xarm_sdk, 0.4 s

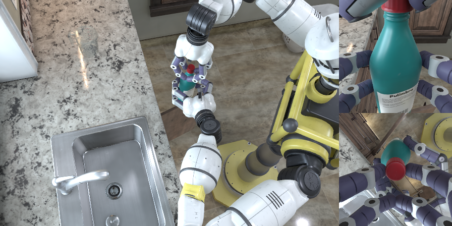R 598 79 1080, 0 1 -100, -100 -7 0, 28, tips 30 -26 235, 29 28 235, -29 10 229, -29 -10 229. L 597 54 944, 57 -73 -37, -79 -62 -1, 70, tips 29 49 234, 29 -47 233, -29 -49 233, -29 51 234. Camera 443 820 2199, 12 -42 -90, -91 -41 7
right.set_servo_cartesian([597.7, 79.2, 1079.7, -179.9, 0.5, -86.3])
right.set_gripper_position(120)
right.move_thumb(29.6, -26.5, 234.7)
right.move_index(29.5, 27.5, 234.7)
right.move_middle(-29.5, 10.1, 228.7)
right.move_ring(-29.5, -9.8, 228.7)
left.set_servo_cartesian([596.6, 53.8, 943.7, -179.1, -68.2, -52.8])
left.set_gripper_position(295)
left.move_thumb(29.4, 48.8, 233.6)
left.move_index(29.5, -46.8, 233.3)
left.move_middle(-29.5, -49.5, 233.4)
left.move_ring(-29.5, 50.9, 234.2)

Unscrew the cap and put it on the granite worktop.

right.set_servo_cartesian([585.1, 76.7, 1084.3, -180.1, 0.0, -62.6])
right.set_gripper_position(56)
right.move_thumb(29.6, -4.0, 225.7)
right.move_index(29.5, -4.4, 221.8)
right.move_middle(-29.5, -3.0, 222.5)
right.move_ring(-29.5, 3.2, 222.6)
left.set_servo_cartesian([596.4, 54.4, 945.8, -179.7, -68.5, -52.3])
left.set_gripper_position(234)
left.move_thumb(29.4, 24.6, 227.5)
left.move_index(29.5, -13.3, 223.5)
left.move_middle(-29.5, -11.0, 221.8)
left.move_ring(-29.5, 11.7, 222.2)
